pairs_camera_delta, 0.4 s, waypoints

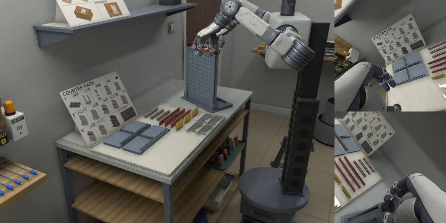R 277 -343 1828, 2 92 40, -99 -4 13, 16, tips 13 32 124, 23 63 125, 4 63 125, -10 43 56, -22 42 51. L 169 -257 1412, 2 92 40, 97 8 -23, 33, tips 15 -23 125, 24 -70 125, 6 -71 125, -10 -40 66, -21 -39 59. Base. Camera 791, -2 -92 -40

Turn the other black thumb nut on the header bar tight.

R: position x=+0 y=+0 z=+1 rotation rx=+0.2 ry=+3.3 rz=+1.5 grip=-15 thumb thumb_x=+10 thumb_y=+31 thumb_z=-14 index index_x=-3 index_y=-17 index_z=-7 middle middle_x=+1 middle_y=-17 middle_z=-8 ring ring_x=-1 ring_y=+0 ring_z=+0 little little_x=+1 little_y=-1 little_z=+0 | L: position x=+0 y=+0 z=+1 grip=+1 thumb thumb_x=+0 thumb_y=+0 thumb_z=+0 index index_x=+0 index_y=+0 index_z=+1 middle middle_x=+0 middle_y=+0 middle_z=+0 ring ring_x=-1 ring_y=+0 ring_z=+0 little little_x=+1 little_y=+0 little_z=+0
